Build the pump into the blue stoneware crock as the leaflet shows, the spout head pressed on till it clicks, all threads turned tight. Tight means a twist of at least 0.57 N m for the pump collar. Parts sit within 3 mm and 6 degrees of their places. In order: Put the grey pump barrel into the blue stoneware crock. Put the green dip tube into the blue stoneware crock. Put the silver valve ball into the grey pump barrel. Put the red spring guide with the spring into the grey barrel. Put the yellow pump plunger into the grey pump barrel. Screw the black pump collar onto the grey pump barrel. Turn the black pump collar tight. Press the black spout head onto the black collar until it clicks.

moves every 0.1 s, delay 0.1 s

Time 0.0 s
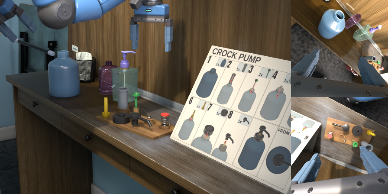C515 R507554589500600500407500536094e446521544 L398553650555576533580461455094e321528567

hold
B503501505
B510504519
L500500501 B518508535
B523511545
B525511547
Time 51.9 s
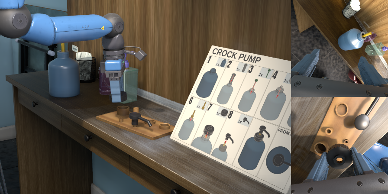C515 R481594603509599508493508401054e415528547 L374553668549576542587461470094e313528574

R472473541507486494500
R471476542505485498500
R471478543502485500500
R470479544501485500500
R470479544500484500500
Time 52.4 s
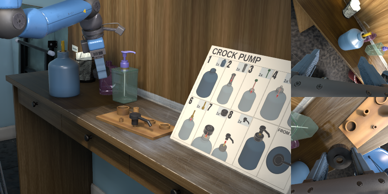C515 R467581623515597521518518403054e415528545 L374552668549576542587461470094e313528574

R470479544500484500500
R471480544500485500500
R471480544500485500500
R471479544500485500500
R471479543499485499500
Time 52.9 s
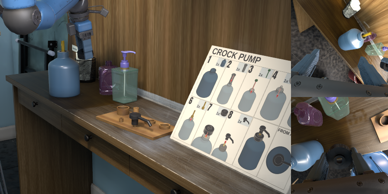C515 R449568650509597524548517414054e420527561 L374553668549576542587461470094e313528574

R472479542495484500500
R472480541491484501500
R472482541488484501500
R472485540487485501500
R475492536489487501500
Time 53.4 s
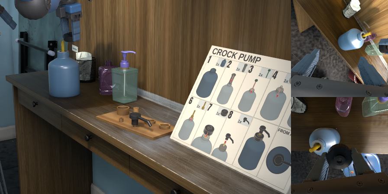C515 R434558673502599513572508431054e422518588 L374552668549576542587461470094e313528574

R480501530492489501500
R486507520496492501500
R492508511499495500500
R498506504500497500500
hold
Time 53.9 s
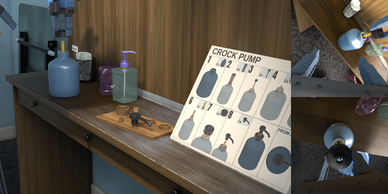C515 R424558688500600500583500445054e419505608 L374553669549576542587461470094e313528574

R500500499
hold
R500501500
R500505500
R501510500
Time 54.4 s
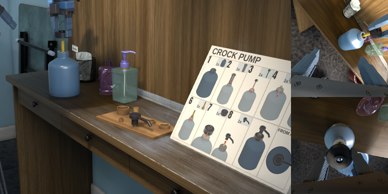C515 R424559688500600500584500446054e420505608 L374553668549576542587461470094e313528574

R501517500
R500521500
R500522500
R500520500500498500500
R500514500500491500500
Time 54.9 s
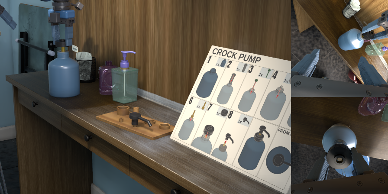C515 R424568688500600500584500446054e420505608 L374553668549576542587461470094e313528574

R500509500501485500500
R500506500501484500500
R500506499500486500500
R500503500500492500500
hold
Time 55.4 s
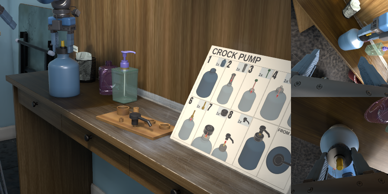C515 R424574688500600500594500467054e420504609 L374553668549576542587461470094e313528574

hold
R500501500500513500500
R500502500500528500500
R500502500500541500500
R500502500500550500500
